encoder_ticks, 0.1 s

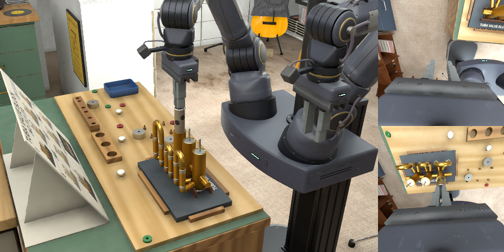R joints -37 37 8 78 -19 80 50, 423 59 1083, 0 0 -100, 0 -100 0, 4. L joints -11 -18 -20 106 -26 88 -8, 266 377 1124, 0 0 -100, 0 -100 0, 30. Torso joints 513. Base. Camera 856 996 1583, -39 -79 -48, -90 44 1
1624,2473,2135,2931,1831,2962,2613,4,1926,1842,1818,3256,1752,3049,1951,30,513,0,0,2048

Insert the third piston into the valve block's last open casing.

1624,2474,2135,2935,1830,2957,2613,0,1926,1842,1818,3256,1752,3049,1951,30,513,0,0,2048
